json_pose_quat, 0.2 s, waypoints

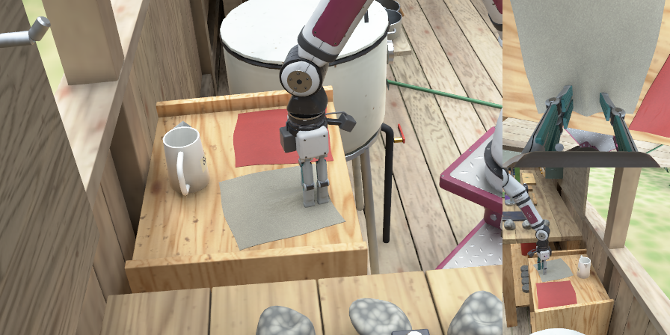R 598 -289 820, 0 0 -100, -54 -84 0, 46. Camera 1289 338 1590, -52 -60 -61, -69 71 -10
{"arm": {"position": [0.598, -0.289, 0.820], "rotation": [0.002, -0.960, 0.281, -0.002], "gripper": 0.046}}

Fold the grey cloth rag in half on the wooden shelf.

{"arm": {"position": [0.597, -0.290, 0.815], "rotation": [0.002, -0.961, 0.277, -0.001], "gripper": 0.040}}
